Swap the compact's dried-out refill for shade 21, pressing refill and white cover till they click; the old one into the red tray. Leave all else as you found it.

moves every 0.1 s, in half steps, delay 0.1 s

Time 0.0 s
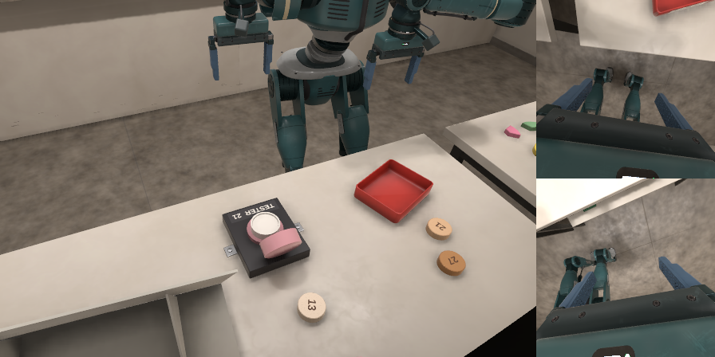C543 R490604454500600499405500470110e445533513 L582616471500600501405500470110e653572491

hold
B501499499
B503495497
B506490494
B509485491
B512481488
B514477485
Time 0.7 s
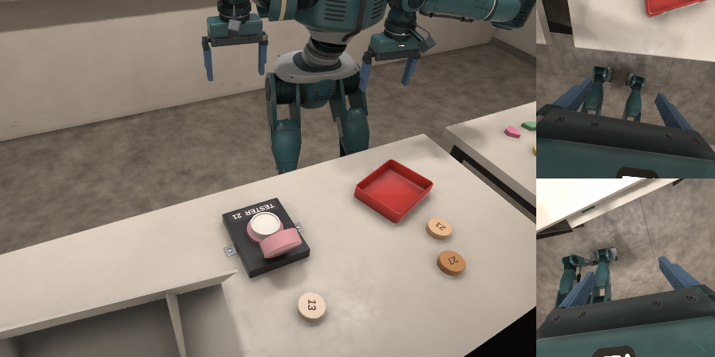C543 R484604452500600499404499472110e439533511 L576616466500600501404500472110e647572484

B516473482
B518469480
B519467479
B521464477
B522463476
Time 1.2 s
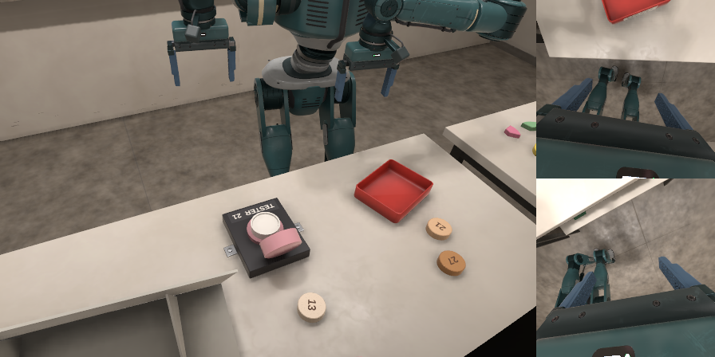C543 R467604445500600499403500478110e427533507 L560616453500600501402500478110e633572468

B523462476
B523462476
B523461475
B522462475
B521464477
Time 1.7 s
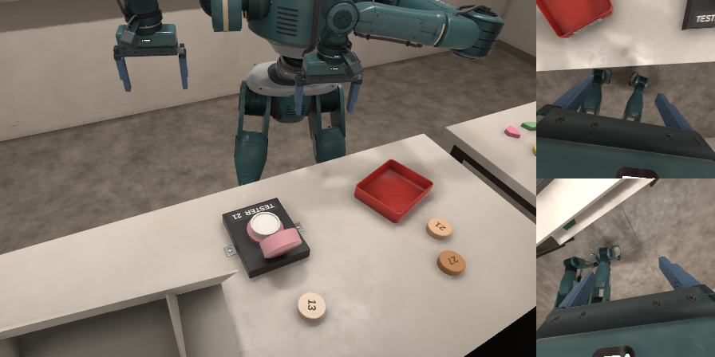C543 R441604436500600499401500487110e407533502 L535616436500600501401500487110e609572445

B520466479
B518469480
B516472482
B514476484
B512480487
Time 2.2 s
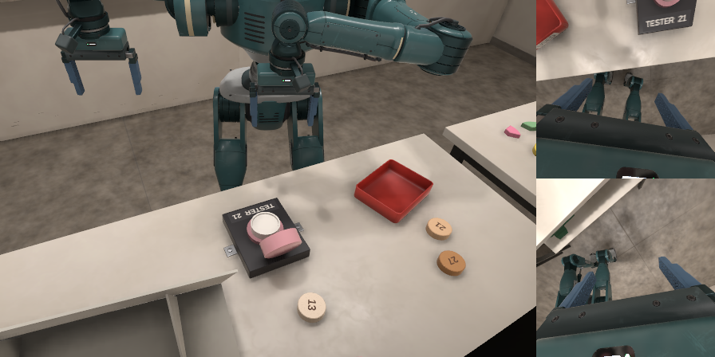C543 R417604431500600499400500495110e387533499 L510616423500600501400500495110e583572424

B509485490
B507490493
B503495497
hold
hold
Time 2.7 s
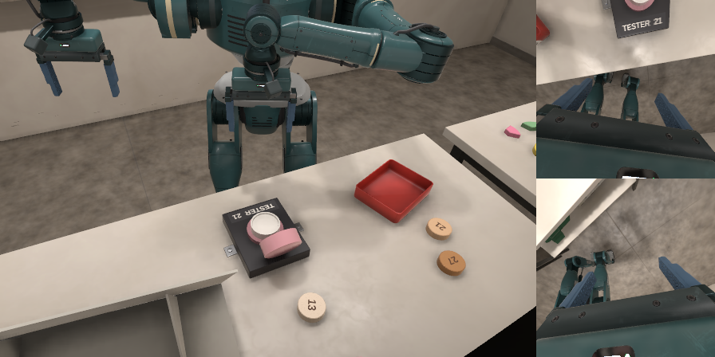C543 R409604429500600499400500498110e382533498 L502616419500600501400500498110e576572419

hold
hold
L501504479500494500470
L503510455500488500500
L504516428500482500500
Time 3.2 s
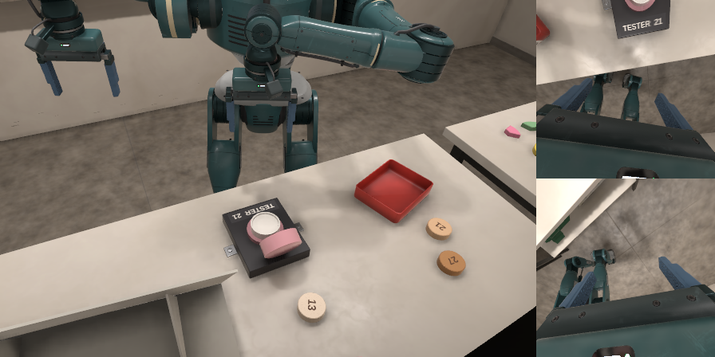C543 R409604429500600499400500498110e382533498 L502616418500600501400500497109e576573419

L507520411500476500500
L507520402497474500500
L507522400497474500500
L507522400497474500500
L507522400497474500500
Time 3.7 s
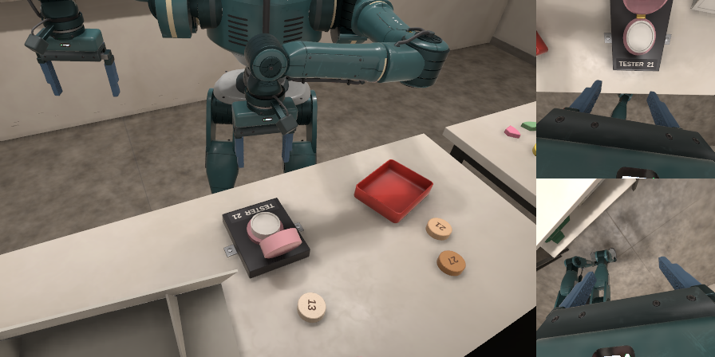C543 R409604429500600499400500498110e382533498 L504622395500600501403500476080e574575419

L506526418497478500500
L504532439499484499500
L503534466500492500500
L500532486499496501500
L500520497
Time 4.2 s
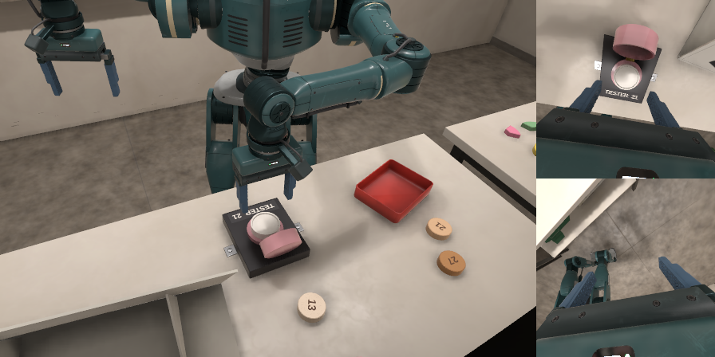C543 R409604429500600499400500498110e382533498 L505630376500600501408501460080e567579418

L500508500
hold
hold
hold
L500522500
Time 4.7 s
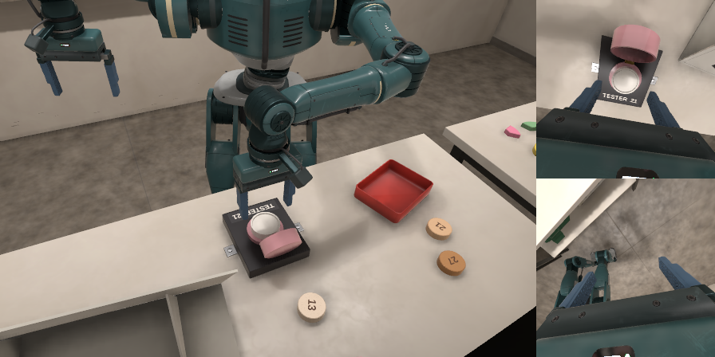C543 R409604429500600499400500498110e382533498 L505632376500600500409500459080e567579418

L500544500500500500494
L500554500
L499550499500500500490
L500538500
L500524500
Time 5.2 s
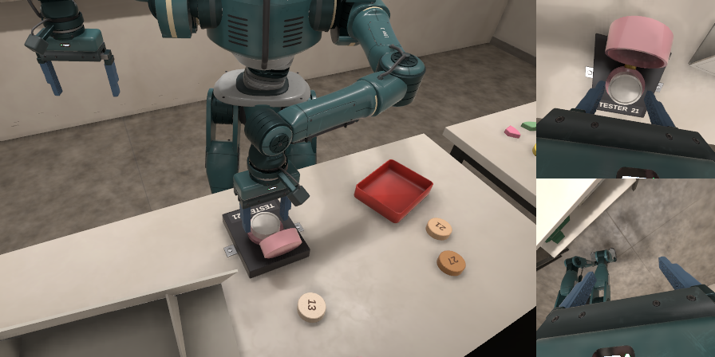C543 R409604429500600499400500498110e382533498 L505643376500600500409500459069e567584418

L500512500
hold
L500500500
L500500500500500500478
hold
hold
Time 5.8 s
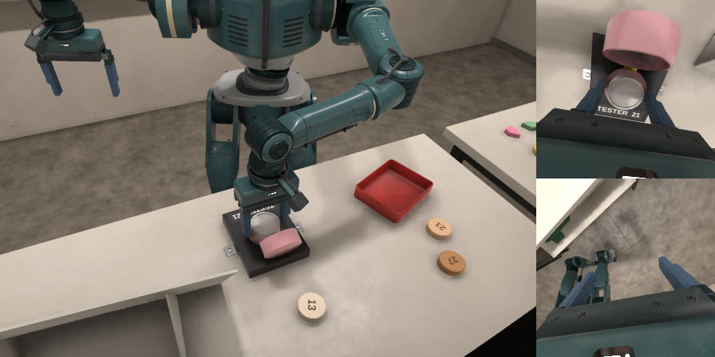C543 R409604429500600499400500498110e382533498 L505645376500600500409500459064e567586418

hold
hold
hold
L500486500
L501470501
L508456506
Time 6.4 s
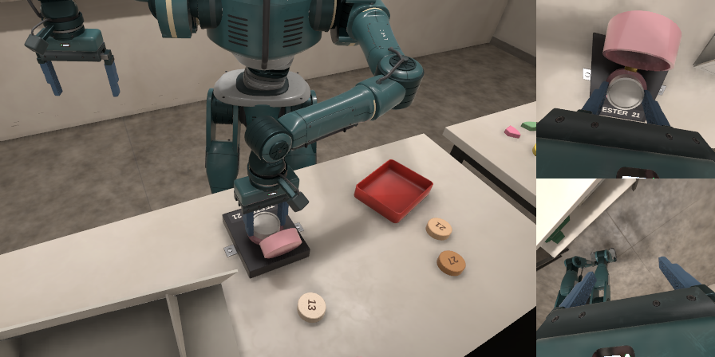C543 R409604429500600499400500498110e382533498 L505645376500600500409500459058e567585418

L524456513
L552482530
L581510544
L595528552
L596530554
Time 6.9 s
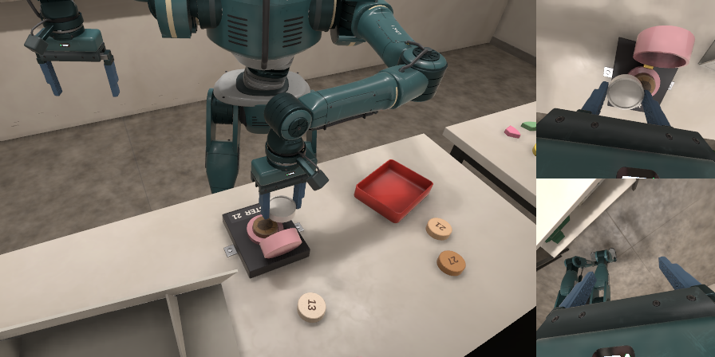C543 R409604429500600499400500498110e382533498 L515638382500600499409500459059e580582420

L589532552
L582536548
L557548531
L527556516
L507548504
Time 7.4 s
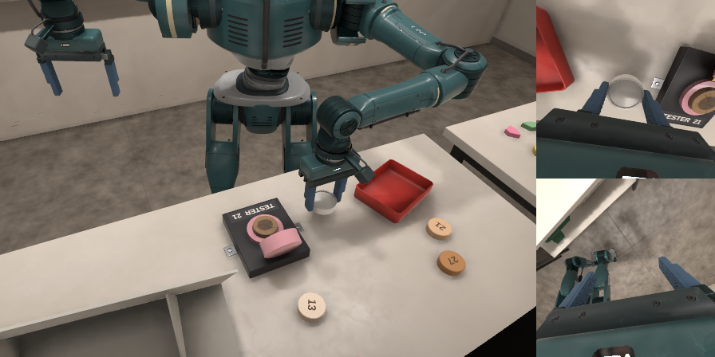C543 R409604429500600499400500498110e382533498 L537647394500600500409500459058e602587430

L503532500
L500516500
L500506500500500500514
hold
hold
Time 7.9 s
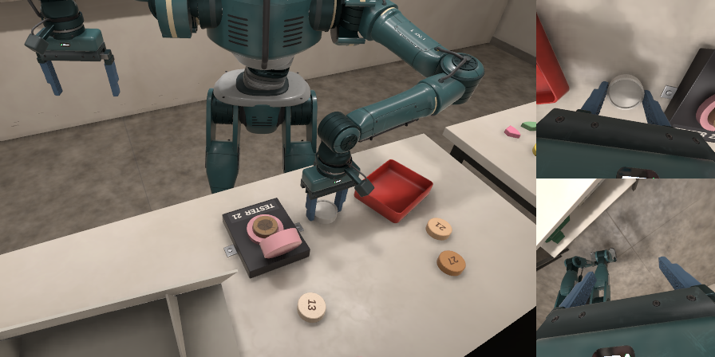C543 R409604429500600499400500498110e382533498 L538655395500600500409500459069e602590431

hold
hold
hold
L500486500
L500472500
L497456500
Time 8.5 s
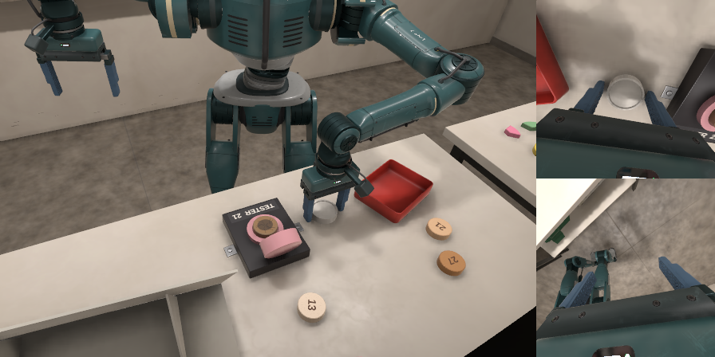C543 R409604429500600499400500498110e382533498 L538654395500600500409500459072e602590431

L490446496
L465448479
L436456465
L418464455
L412470452
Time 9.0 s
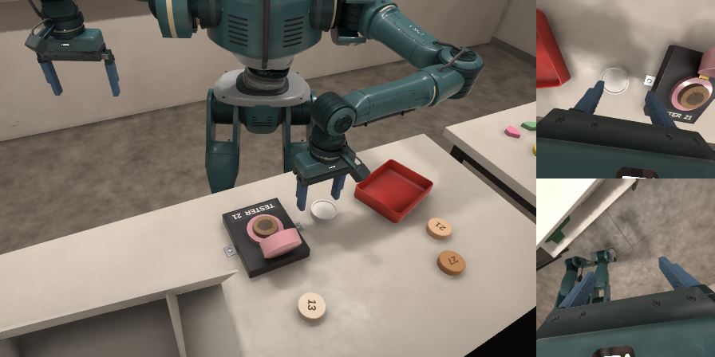C543 R409604429500600499400500498110e382533498 L528641389500600500409500459072e591584424

L412474452
L415476452
L428496459
L446518469497500500492
L472540483
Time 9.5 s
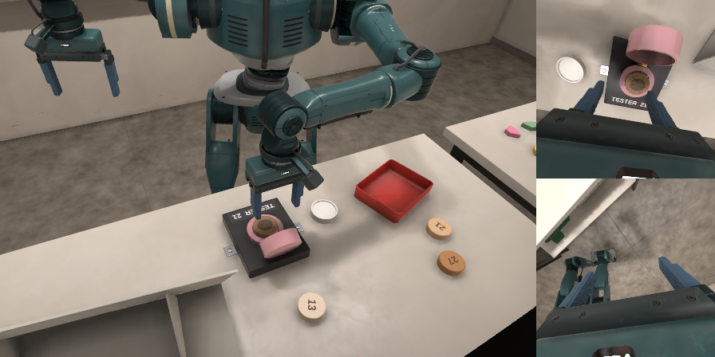C543 R409604429500600499400499498110e382533498 L508636378500600501409501459072e571582418

L493546493499502501491
L501538499
L501528499
hold
hold
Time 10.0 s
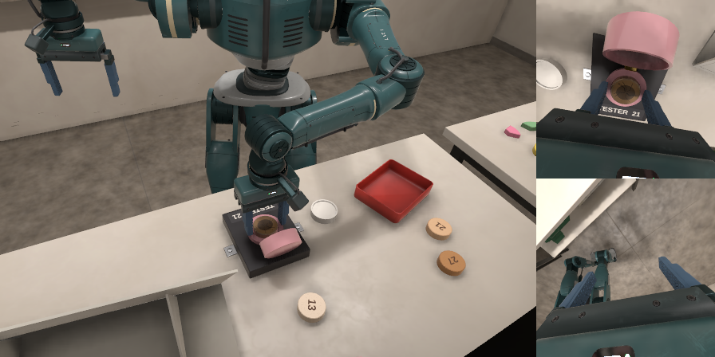C543 R409604429500600499400500498110e382533498 L505645376500600500408500460061e567586418

L500500500
L500500500500498500477
hold
L500500500500500500500
hold
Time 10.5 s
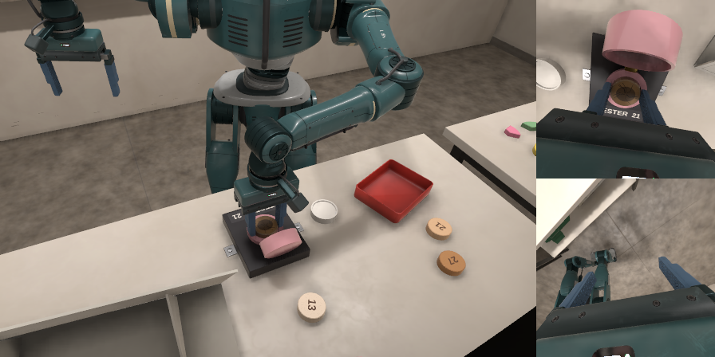C543 R409604429500600499400500498110e382533498 L505646376500600500409500459049e567586418

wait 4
L499486501
L500470500
L506450503
L516444507
L547460521
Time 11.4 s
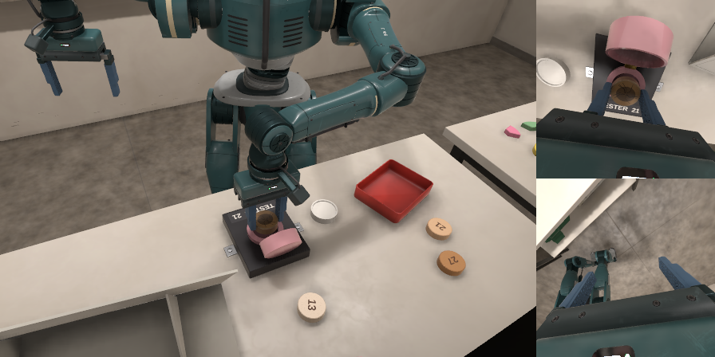C543 R409604429500600499400500498110e382533498 L505640376500600500409500460048e568583418

L581482535
L600500544
L605504545
L603504547
L600504544
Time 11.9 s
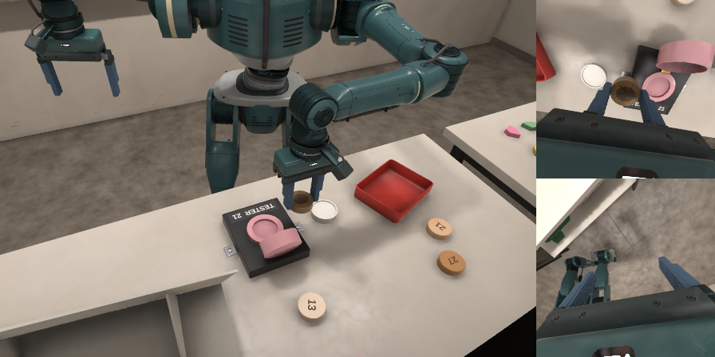C543 R409604429500600499400500498110e382533498 L528635386500600499409499460048e595581426

L602504545
L602504545
L602504545
L600502544
L602502545
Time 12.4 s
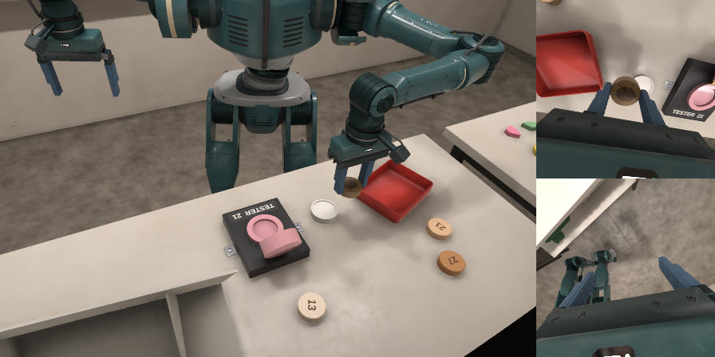C543 R409604429500600499400500498110e382533498 L555636398500600499408500460048e618582444

L600502544
L596504542
L586506538
L557516525
L525526511
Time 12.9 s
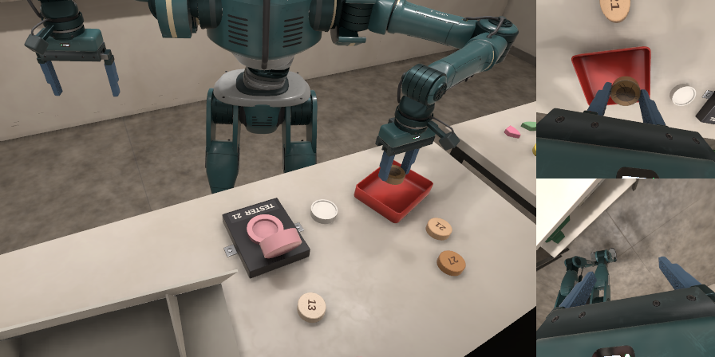C543 R409604429500600499400500498110e382533498 L579637409500600499409500460048e631581464

L507520501
hold
L500500500
hold
hold
L500522500
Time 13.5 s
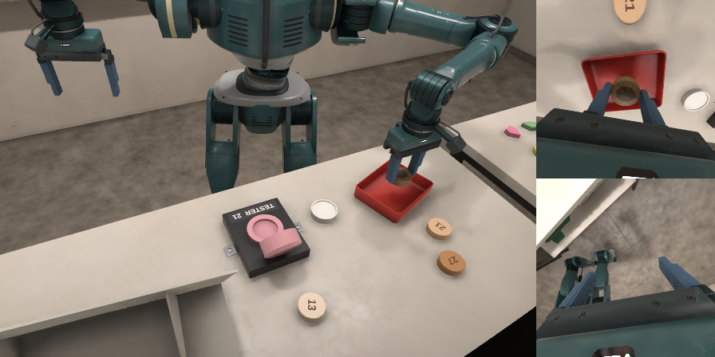C543 R409604429500600499400500498110e382533498 L581640410500600500409500460048e632582465

L499544501e500506500
L499552501e499508499
L499546501e497506494
L499536501e497512497
L499522499e499510499
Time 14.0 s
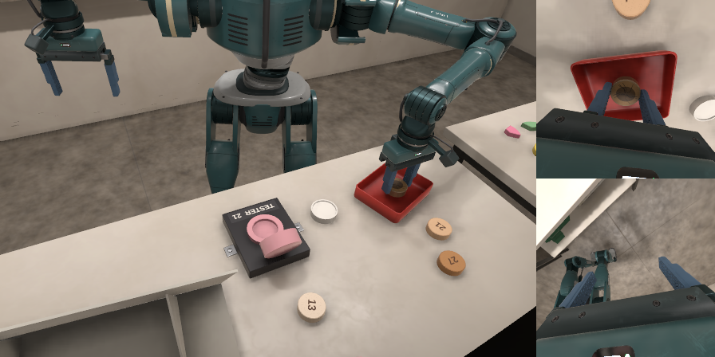C543 R409604429500600499400500498110e382533498 L580650410500600500409500460048e631583464

L500512500
L500504500500500500514
hold
hold
L500500500
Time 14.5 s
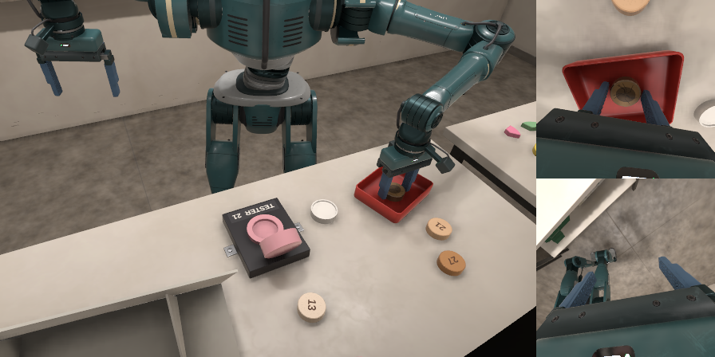C543 R409604429500600499400500498110e382533498 L580653410500600500409500460062e631585464

hold
hold
L500488500
L500474500
L501460499
L504454496501500501509
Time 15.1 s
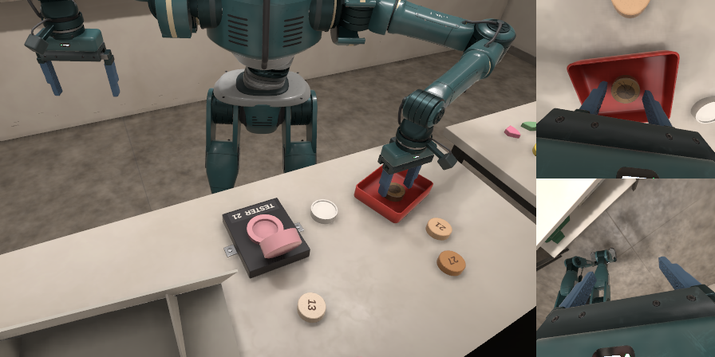C543 R409604429500600499400500498110e382533498 L580648410500600500409500460062e631583464

L521462473
L540478446500500500500
L552492428
L557502424
L554506429
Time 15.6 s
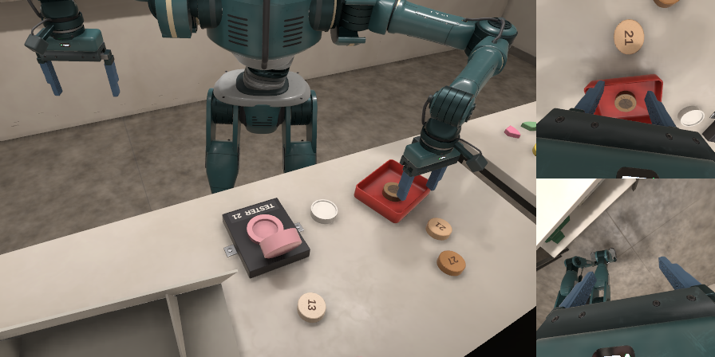C543 R409604429500600499400500498110e382533498 L589643398500600500409500460071e630582462

L548508438
L537506452
L525504466
L514502483
hold
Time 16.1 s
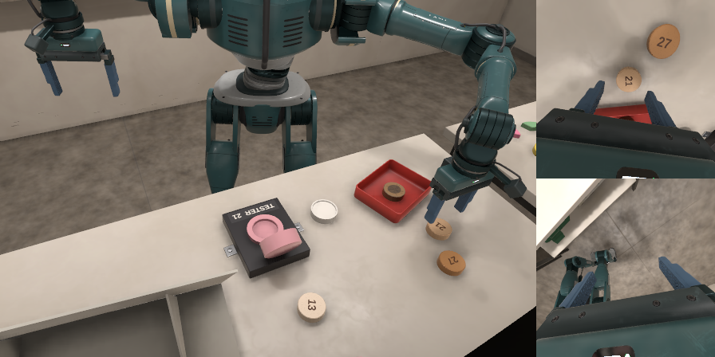C543 R409604429500600499400500498110e382533498 L599644385499600500408500460071e626583455

hold
hold
hold
L497510494
L494522489500500500493
L494532489e490506484
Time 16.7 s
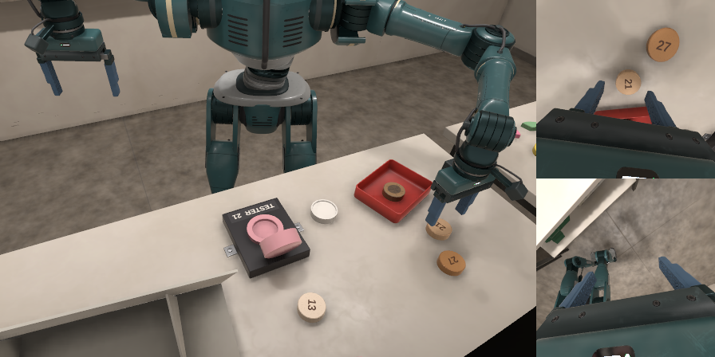C543 R409604429500600499400500498110e382533498 L599646384500600500409500460070e626584454

L497536494500500500495e494504492
L500528500
L501520501
hold
L500504500
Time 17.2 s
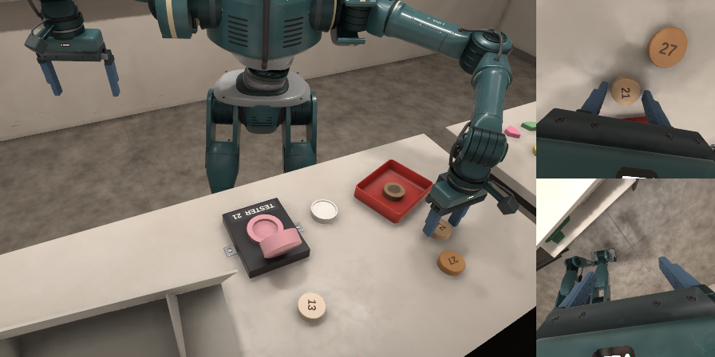C543 R409604429500600499400500498110e382533498 L598653383500600500409500460060e625585452

hold
L500500500500500500478
hold
hold
hold
hold
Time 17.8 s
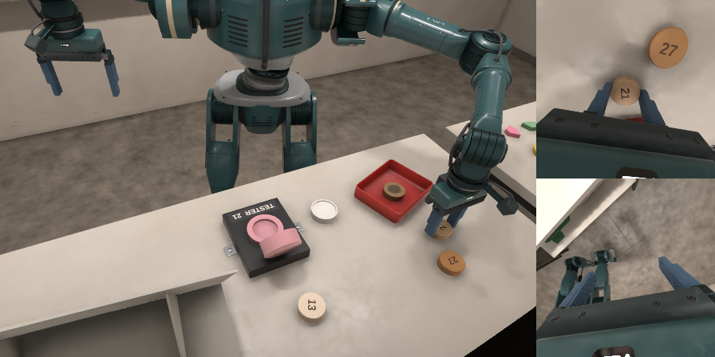C543 R409604429500600499400500498110e382533498 L598653383500600500409500460048e625585452

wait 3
L500486500
L500472500
L497454500
L489448500
L456458504
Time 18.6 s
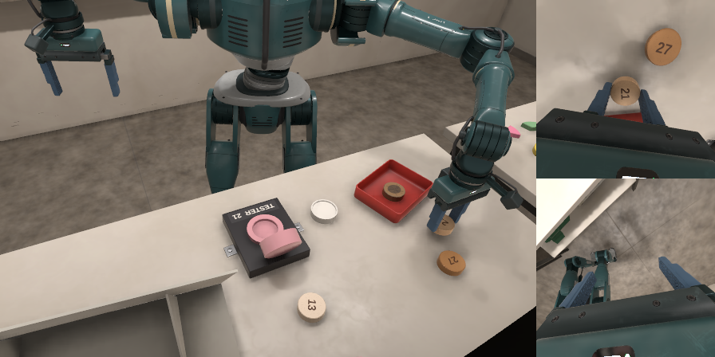C543 R409604429500600499400500498110e382533498 L598648383500600500409500460048e625584453

L421472509
L401486511
L395492511
L395494511
L397494510
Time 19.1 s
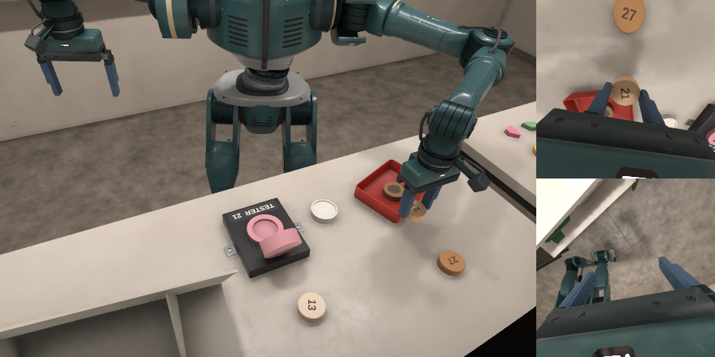C543 R409604429500600499400500498110e382533498 L576640386500600500409500460048e619583445

L397494507
L395494503e446498449
L395494497e439496448
L397494493e436494451
L397494487
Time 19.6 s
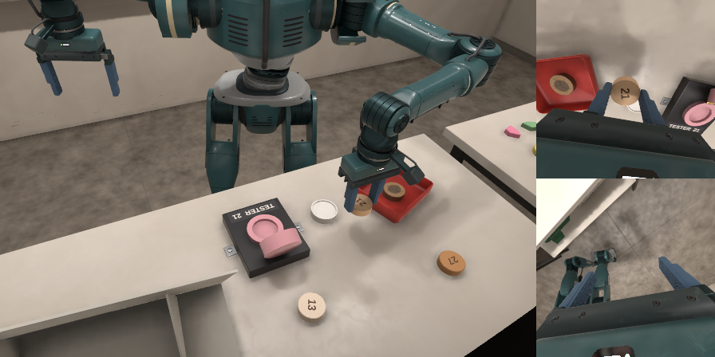C543 R409604429500600499400500498110e382533498 L548639386500600500409500460048e605582432

L397492482
L398492477
L401492475
L401492472
L404494472
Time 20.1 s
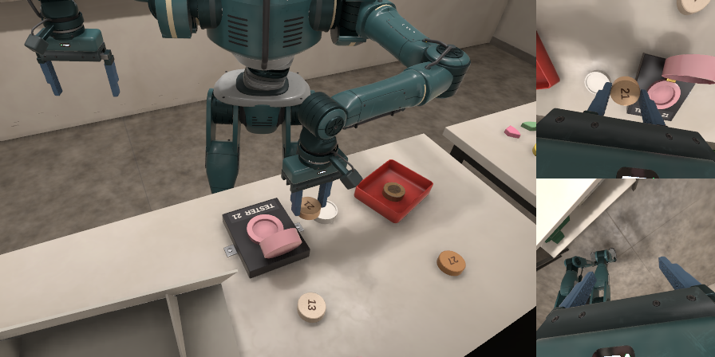C543 R409604429500600499400499498110e382533498 L521637381500600501409500460048e581582421

L417502476
L439510482
L467522490
L487528496
L499520499
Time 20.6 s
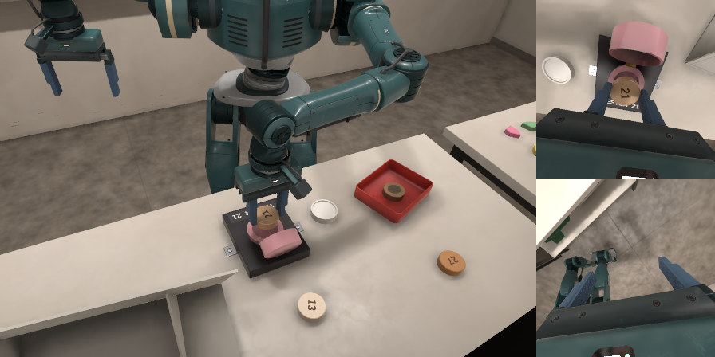C543 R409604429500600499400500498110e382533498 L505640376500600501409500460048e567583418

hold
hold
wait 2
L500504500
L501508501
L501510501
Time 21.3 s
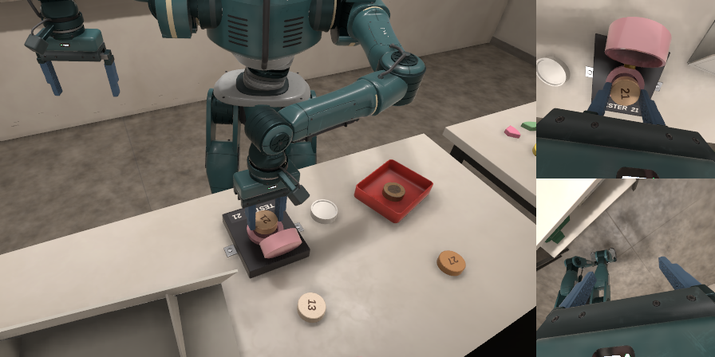C543 R409604429500600499400500498110e382533498 L505642376500600500409500460048e567584418

L501510499
L501510499
L500510500
L500508500
L500508500
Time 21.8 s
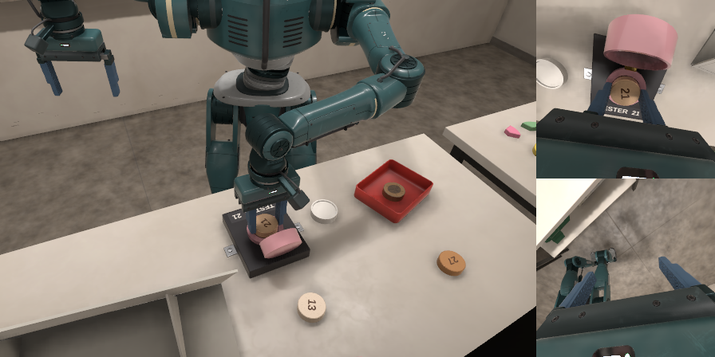C543 R409604429500600499400500498110e382533498 L505645376500600501409500460048e567585418

hold
hold
L500508500
L500516500
L500524500
L500528500
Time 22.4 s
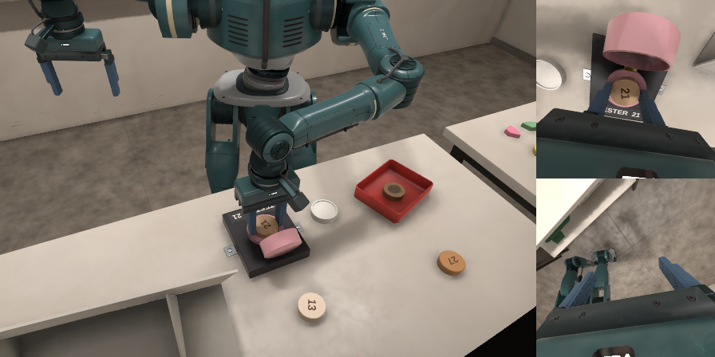C543 R409604430500600499400500498110e382533498 L505645376499600500409500460048e567586418

L500520500
L500510500500500500500
L500502500
L500496500
L500494500
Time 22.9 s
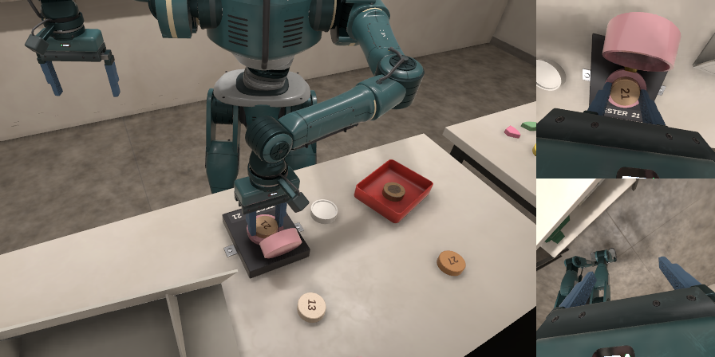C543 R409604429500600499400500498110e382533498 L505646376500600500409500460048e567586418

hold
hold
L500500500
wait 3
L500500500500500500516
hold
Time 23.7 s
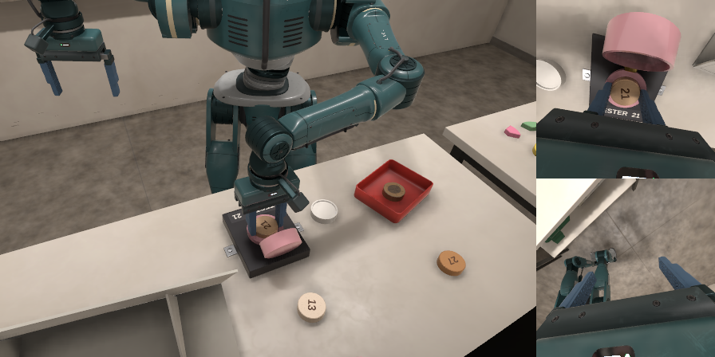C543 R409604429500600499400500498110e382533498 L505646376500600500409500460048e567586418

hold
hold
L500494500
L501478501
L503462503500500500516
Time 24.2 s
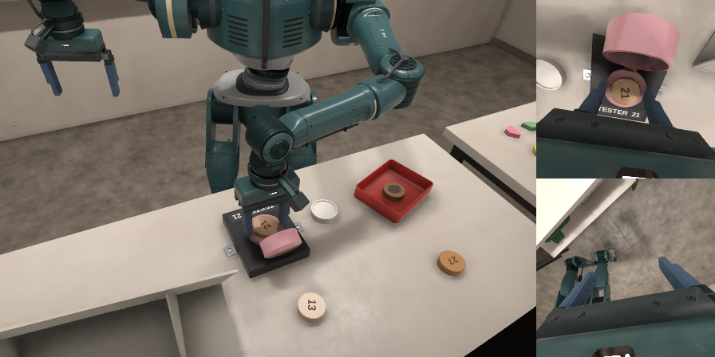C543 R409604429500600499400500498110e382533498 L505645376500600500409500460064e567585418

L506448506
L523454514
L555482530
L581514544
L591530551
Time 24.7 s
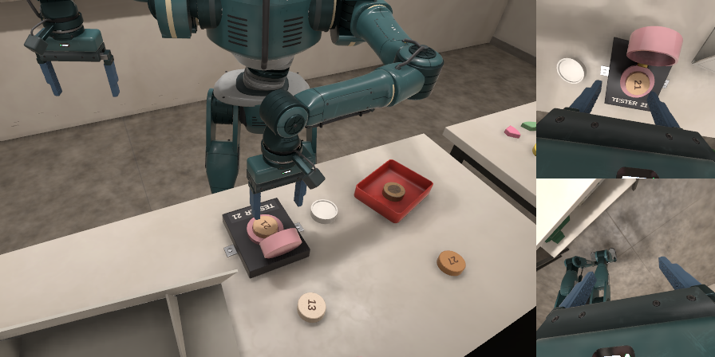C543 R409604429500600499400500498110e382533498 L513636380500600500409500460080e575581419

L591532551
L586530549
L576526545
L557520534
L535512518
